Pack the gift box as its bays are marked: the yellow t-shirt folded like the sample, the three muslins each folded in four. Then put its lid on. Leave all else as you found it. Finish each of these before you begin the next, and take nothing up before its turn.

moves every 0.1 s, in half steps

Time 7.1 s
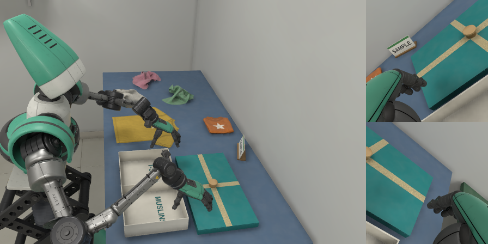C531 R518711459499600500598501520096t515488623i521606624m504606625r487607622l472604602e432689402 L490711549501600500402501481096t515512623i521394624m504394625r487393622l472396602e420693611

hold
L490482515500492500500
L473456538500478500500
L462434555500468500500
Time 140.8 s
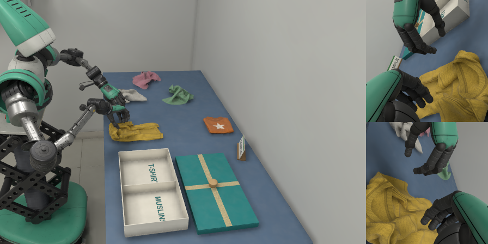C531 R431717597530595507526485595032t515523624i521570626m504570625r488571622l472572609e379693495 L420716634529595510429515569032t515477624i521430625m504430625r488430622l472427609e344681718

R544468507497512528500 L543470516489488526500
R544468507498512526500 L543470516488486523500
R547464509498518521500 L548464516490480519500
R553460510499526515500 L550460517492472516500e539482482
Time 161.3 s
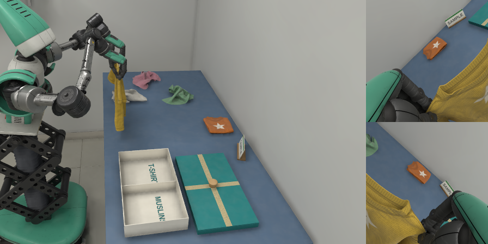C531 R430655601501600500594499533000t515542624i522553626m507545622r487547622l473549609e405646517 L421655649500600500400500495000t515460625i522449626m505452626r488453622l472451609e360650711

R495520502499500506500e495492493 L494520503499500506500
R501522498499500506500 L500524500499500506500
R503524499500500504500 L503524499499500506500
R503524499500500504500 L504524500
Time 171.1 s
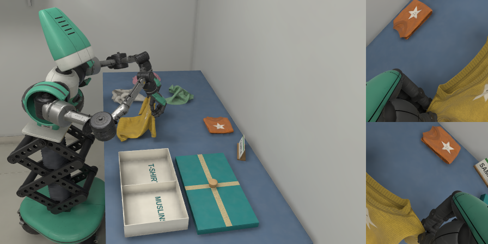C531 R472707609474596495591526532000t515543624i523553627m507545622r487547622l473549609e427680531 L463707657473596495404473496000t516460625i522449626m505453626r488453622l472451609e409685726

hold
hold
hold
R511514501499500502500 L510512503499500502500
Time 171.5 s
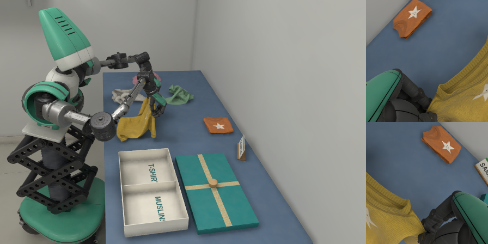C531 R472707609474596495591527532000t515543624i523553627m507545622r487547622l473549609e427680531 L463707657473596495404473496000t516460625i522449626m505453626r488453622l472451609e409685726

R522526505500500504500 L521526507500500504500
R530534507499500506500 L528534506499500506500
R533534506499500506500 L530534507499498506500
R531534505499498506500 L528532506497498505500
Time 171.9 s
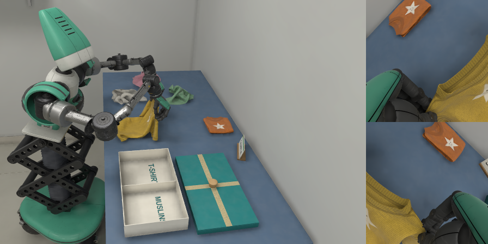C531 R477713611470595494590530532000t515543624i523553627m507545622r487547622l473549609e428682534 L468713658469595494405469496000t516460625i522449626m505453626r488453622l472451609e410687724

R528532506499498506500 L528532508497500505500
R528532506499500506500 L528532508499500506500
R530532507499500506500 L528532506500500504500
R531534505499500506500 L528532506500500504500
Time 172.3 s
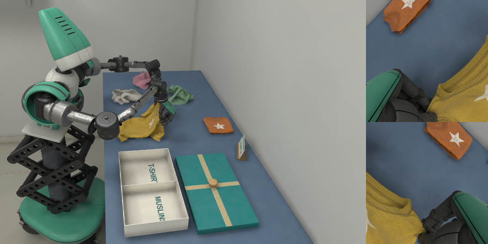C531 R483720612465593493588535532000t515543624i523553627m507545622r487547622l473549609e430684539 L473719659465594493406465496000t516460625i522449626m505453626r488453622l472451609e412690722

R531532505500500504500 L528532506499498506500
R527530505498500504500 L526530507
R527526505498500504500 L526528507497500505500
R524526506499500506500 L524526506497500505500
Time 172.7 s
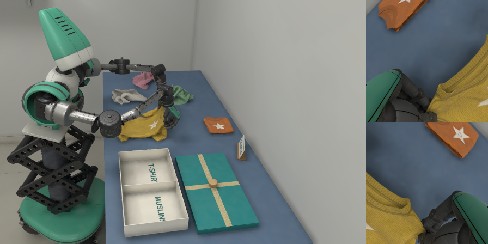C531 R488725613462592492587538532000t515543624i523553627m507545622r487547622l473549609e431685545 L478725660462592492408462495000t516460625i522449626m505453626r488453622l472451609e414692720

R525526504499500506500 L525526504499500506500
R525526504499500506500 L525526504500500504500
R527524505500500504500 L527526505500500504500
R527526505500500504500 L526526507499500506500
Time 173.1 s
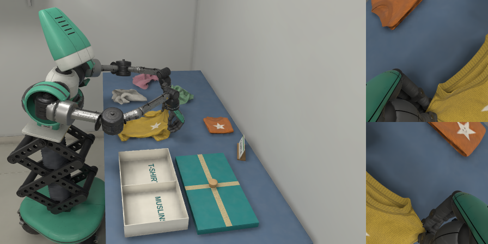C531 R493730614458590491585543532000t515543624i523553627m507545622r487547622l473549609e432686553 L483730661458590491409458496000t516460625i522449626m505453626r488453622l472451609e416693716

R525524504498500504500 L524524506499500506500
R520520504498500504500 L520520506
R516514504 L514514503
R512510502 L512512502500500500500
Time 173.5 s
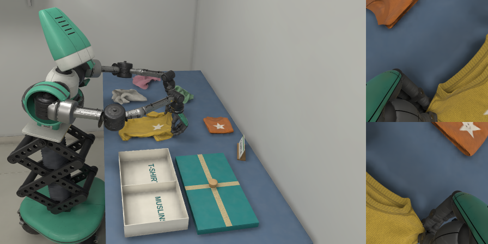C531 R498735615455589491583546531000t515543624i523553627m507545622r487547622l473549609e432686560 L488735662455589491411454496000t516460625i522449626m505452626r488453622l472451609e418694713

R511510501500500500500 L512510502499500502500
R512510502499500502500 L512510502
R512510502 L512510504
R508506502
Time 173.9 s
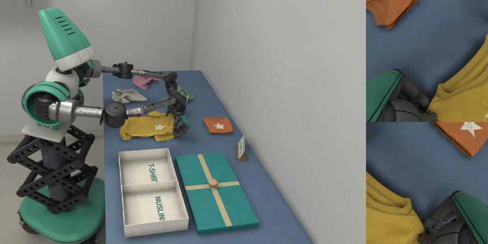C531 R501737615454588490583547531000t515543624i523553627m507545622r487547622l473549609e432685566 L491737663454588490411454496000t516460625i522449626m505453626r488453622l472451609e420695711

hold
L498500499500500500500
L500500500
hold
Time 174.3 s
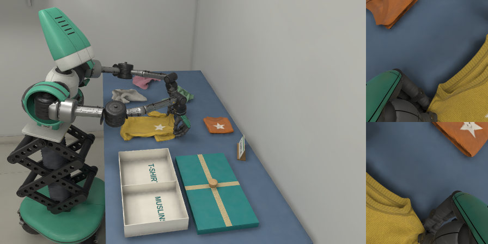C531 R501738615454588490583546531000t515543624i523553627m507545622r487547622l473549609e432685566 L491738663454588491411454496000t516460625i522449626m505452626r488453622l472451609e420695711

hold
R502500501t505538477 L502498501
R504498500t504528485i497482492m498499499r499504500l498505501 Lt503469484i498517492m500505495r499495500l499495501
Rt501503497i498499497m498512502r499515501l498514501 L504498502t501493495i499499498m499489500r500489500l498488501
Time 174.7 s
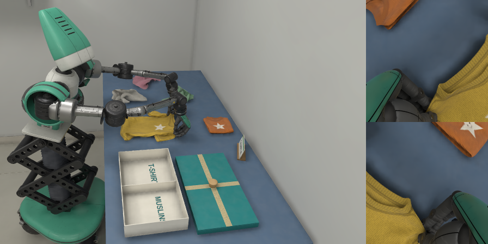C531 R501738616454588490583547531000t515543624i522554627m506545622r487548622l473550609e432685567 L492738663454588491412454496000t515460625i521448626m504452626r487452622l472450610e420695711

R504496500t500483501i499513499m498523504r500517500l499522501 L504498502t500514499i500485500m500480499r500480500l499481501
R504496500t501478501i500516499m499518503r500517500l501516500 L504496500t500519500i502483500m500481500r500485500l501481500
R504494502t500476502i500516499m499518502r501511499e503492506 L504494500t499522502i501483499m500485500r501491499l502488499
R504494502t500490500i500507499m500508500l501504499e503490504 L504492500t499510501i500492499m500494500r500494500l502494499
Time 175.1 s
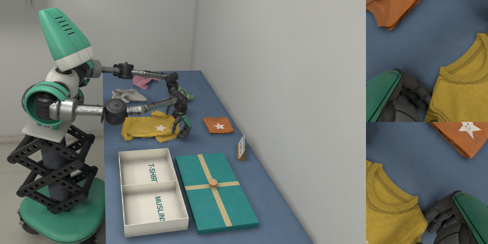C531 R502737616454588490583547531023t515528624i521567626m504564625r487566622l472569610e432684569 L492737663454588490412454496023t515472624i521433626m504434625r487435622l471431610e421695710

R504492500t500499500i500501500m500505500e503488506 L504492502t500502500i500499499
R506490501i500498500m500501500e501488512 L506488501t500498500
R504488502e499488511 L504490502e505490498
Ri500499500 L502494501
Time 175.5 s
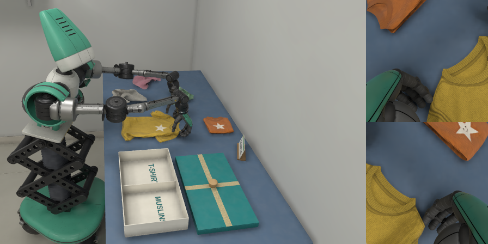C531 R503736616454588490583547531032t515523624i521570625m504571625r488570621l472572609e432682571 L494735664454588490412453496032t515477624i521430625m504430625r487430622l473428610e422694710

hold
hold
hold
hold
R500484500501500494500t500495500i500505500m500505500r500506500l500506500 L498484499503502495500t500506500i500494500m500494500r500494500l500494500
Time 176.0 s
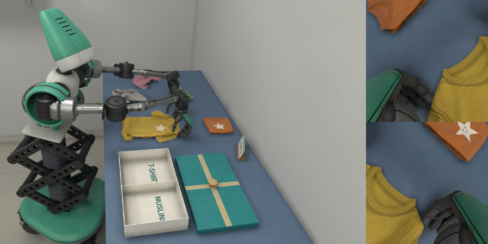C531 R504735616454588490583547531032t515523624i521570625m504571625r488570621l472572609e432681571 L494735664454588490412454496032t515476624i521430625m504430625r487430622l473428610e422694710

R498468499500498487500t500492500i500508500m500507500r500508500l500508500 L496468498507504488500t500508500i500492500m500493500r500492500l500492500
R496458498500496482500t500493500 L496458498508504484500t500507500
R496460500500496482500 L496460498507504483500m500497500
R496462500500496484500 L498462499506504485500
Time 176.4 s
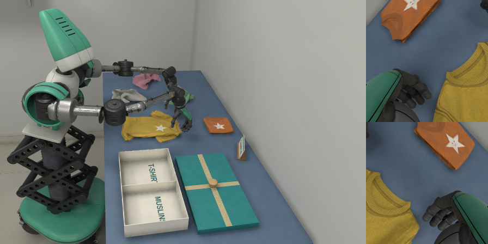C531 R504729616464593490587537533046t515516624i521578625m504577625r488578621l472580609e433680561 L493729663463593496407462497046t515484624i521422625m504423625r487422622l473420610e420692713

R493462501500494484500 L498462499506506485500
R472464494505484487500 L492464498503516486500
R448464483507474490500 L485466499498526487500
R431466477508468493500e483500405 L480468499496532491500
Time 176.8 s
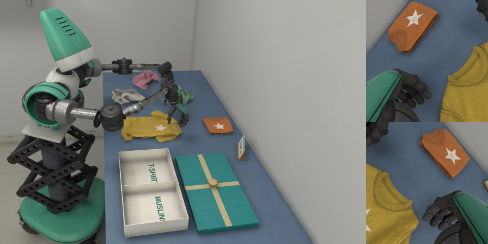C531 R497721614475596489585527545047t515516624i521578625m504577625r488578621l472580609e432679548 L492721664473596501404473509047t515484624i521422625m504422625r487422622l473420610e418690716

R428466478508466493500 L480466499494534490500
R428468478508464493500 L481466501494534490500
R430468479509464496500 L481468501494534490500
R430468479509466496500 L482468500496534491500e479490523
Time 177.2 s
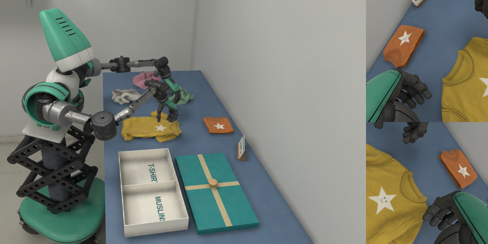C531 R483714610483598489573519566047t515516624i521578625m504577625r488578621l472580609e427680532 L489714664480598503408480533047t515484624i521422625m504422625r487422622l473420610e414689721

R430468479509466496500 L482468500494534490500
R431468477508466493500 L481466501494534490500
R430468479508466493500 L479468500494534490500
R430468479510464494500e466500448 L482468500494534490500
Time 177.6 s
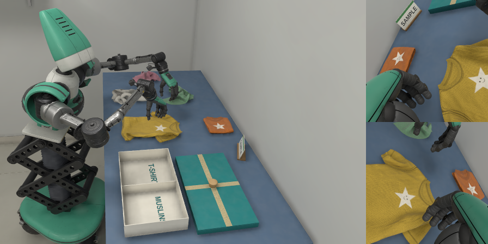C531 R469708605491599492556511582047t515516624i521578625m504577625r488578621l472580609e421681520 L485708664489599504417488555047t515484624i521422625m504422625r487422622l473420610e410688725

R431468477509464496500 L482468500494532490500
R431468477507466495500 L481468501496532491500
R431468477507466495500 L479468500496534491500
R431468477508466493500 L481468501494534490500
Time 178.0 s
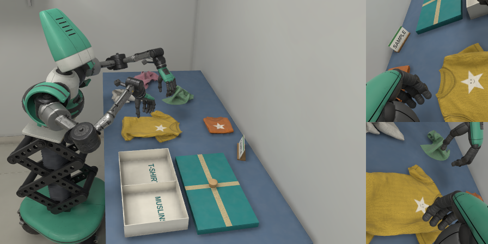C531 R456702601498600497535504593047t515516624i521578625m504577625r488578621l472580609e414681511 L482702664496600502432496573047t515484624i521422625m504422625r487422622l473420610e408687727

R434470479509468496500 L484470500494532490500
R457480486506478497500 L488480501497520494500
hold
R500498500
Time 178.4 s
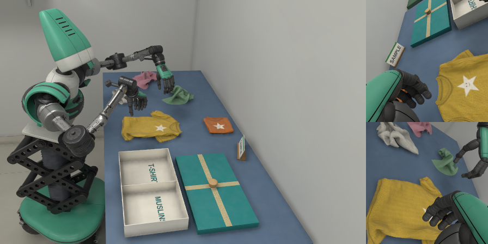C531 R448698599501600500524500597047t515516624i521578625m504577625r488578621l472580609e409682506 L480698664500600500441500581047t515484624i521422625m504422625r487422622l473420610e407687728

hold
hold
hold
hold
R498498499
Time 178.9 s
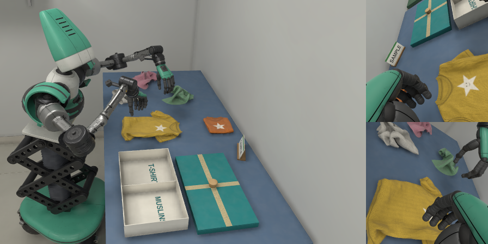C531 R449698599500600500524500597047t515516624i521578625m504577625r488578621l472580609e409682506 L480698664500600500441500580047t515484624i521422625m504422625r487422622l473420610e407687728

hold
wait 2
R489516508500492500500 L515512472500508500500
R480534516500484500500 L532526444500516500500
R473546522500478500500 L542536425500522500500
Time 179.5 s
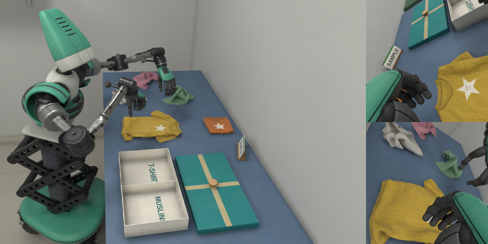C531 R447700600500600500520500598047t515516624i521578625m504577625r488578621l472580609e409683506 L482700660500600500443500582047t515484624i521422625m504422625r487422622l473420610e411689724

R474544520500478500500 L544534426500522500500e550508445
R472542519500478500500 L541534427500520500500
R471542521500480500500 L539534430500520500500
R473544522500480500500 L539536430498520499500
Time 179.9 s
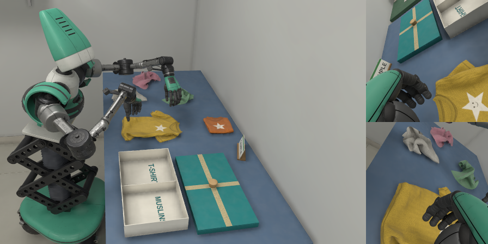C531 R441710604500600500504500600047t515516624i521578625m504577625r488578621l472580609e410687508 L491708644499600500458499591047t515484624i521422625m504422625r487422622l473420610e421690712

R474544520500480500500e506514510 L542534429499520497500
R474542520500480500500 L542534429499520497500
R474542520500480500500 L540534429501520498500
R471542521500478500500 L540534429500520500500
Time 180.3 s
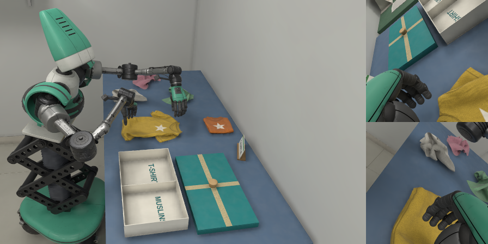C531 R436719609500600500489500599047t515516624i521578625m504577625r488578621l472580609e411691510 L500715630500600500471500596047t515484624i521422625m504422625r487422622l473420610e429691696

R474540520500480500500 L538532432498520499500
R483526511500488500500 L525522457
hold
L502498501501500498500
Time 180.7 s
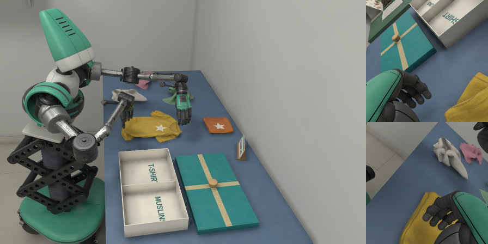C531 R432725611500600500480500598047t515516624i521578625m504577625r488578621l472580609e412694511 L505720620499600500480500598047t515484624i521422625m504422625r487422622l473420610e433690684

R499498502500500500500
hold
hold
hold
